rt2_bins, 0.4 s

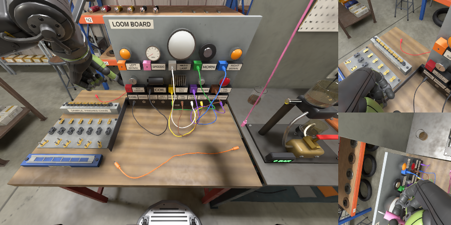R 428 -227 677, 66 73 -18, 34 -50 -80, 1, tips 18 35 106, 19 56 108, 7 46 62, -10 43 56, -22 42 51. L 439 184 318, 29 -43 -86, -37 -87 31, 11, tips 18 -29 107, 18 -65 108, 6 -44 74, -10 -40 67, -21 -39 59. Base. Head 0 47. Camera 102 0 540, 68 0 -73, 0 -100 0

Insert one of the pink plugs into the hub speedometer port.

0 103 164 103 128 128 127 255 127 123 131 127 132 131 128 128 128 128 128 128 128 128 128 128 129 128 128 128 128 225 128 128 128 128 128 128 128 128 128 128 128 128 128 128 128 128 128 128 128 128
